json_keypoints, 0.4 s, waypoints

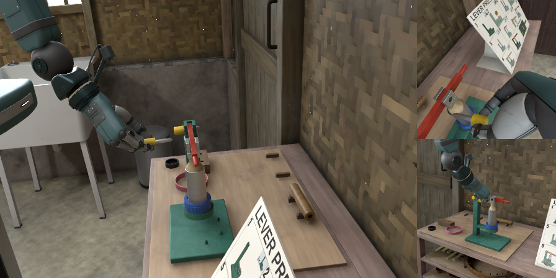R 506 -33 250, 53 52 -67, 34 -85 -40, 5, tips 16 33 124, 16 60 125, 7 45 63. Base. Camera 761 -727 584, -16 89 -42, 99 15 -7
{"arm": {"points": [441.9, -95.2, 330.3, 501.7, -21.9, 255.5, 510.2, -43.3, 245.5], "thumb": [16.1, 32.6, 123.7], "index": [15.8, 60.3, 125.0], "middle": [6.9, 45.1, 62.5]}, "base": [0.0, 0.0, 0.000]}

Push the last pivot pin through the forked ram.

{"arm": {"points": [449.9, -105.6, 314.5, 519.6, -36.2, 245.0, 523.9, -53.2, 235.3], "thumb": [17.4, 42.3, 120.8], "index": [17.5, 51.4, 122.2], "middle": [6.9, 45.1, 62.4]}}
